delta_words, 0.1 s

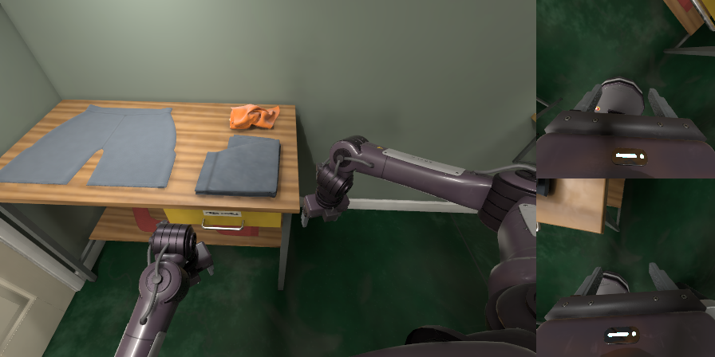R 153 659 441, -1 99 13, 98 -2 22, 84. L -189 658 260, -5 100 4, 84 2 55, 84. Base. Head -20 47. Camera 1507, 0 74 68, 100 0 0

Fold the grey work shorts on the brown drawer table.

R up 14 away 29 tipaway 3 cw 3 close 7 L right 14 up 15 away 8 tipaway 1 ccw 4 close 7
